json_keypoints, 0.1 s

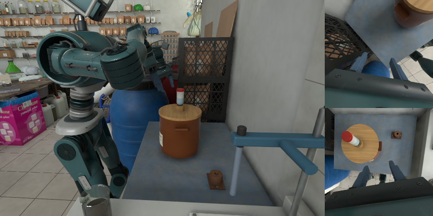R 355 -118 374, 35 8 -93, 24 -97 0, 57. L 392 260 276, 29 2 -96, -82 -50 -26, 65. Base. Camera 394 -862 542, -3 94 -33, 100 3 -1
{"right": {"points": [312.4, -128.1, 486.2, 345.2, -80.6, 374.2, 364.0, -155.4, 374.6]}, "left": {"points": [357.3, 257.8, 391.0, 357.0, 239.2, 265.1, 426.8, 281.8, 287.1]}, "base": [0.0, 0.0, 0.000]}

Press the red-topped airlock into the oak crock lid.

{"done": true}
